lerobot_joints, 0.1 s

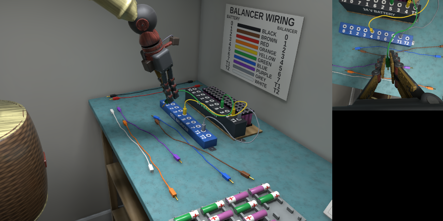R joints 12 -16 77 66 15 35 143, 630 -86 186, 35 8 -93, 23 -97 1, 11. Torso joints 299. Base. Camera 239 -877 576, 38 80 -45, 90 -43 0
{"j1.pos": 12.2, "j2.pos": -16.0, "j3.pos": 76.8, "j4.pos": 65.7, "j5.pos": 15.4, "j6.pos": 34.9, "j7.pos": 143.2, "grip.pos": 8, "t1.pos": 299.4, "forward.pos": 0.0, "left.pos": 0.0, "turn_left.pos": 0.0}

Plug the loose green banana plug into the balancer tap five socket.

{"j1.pos": 13.2, "j2.pos": -21.5, "j3.pos": 83.5, "j4.pos": 63.6, "j5.pos": 34.6, "j6.pos": 29.2, "j7.pos": 122.6, "grip.pos": 0, "t1.pos": 299.3, "forward.pos": 0.0, "left.pos": 0.0, "turn_left.pos": 0.0}
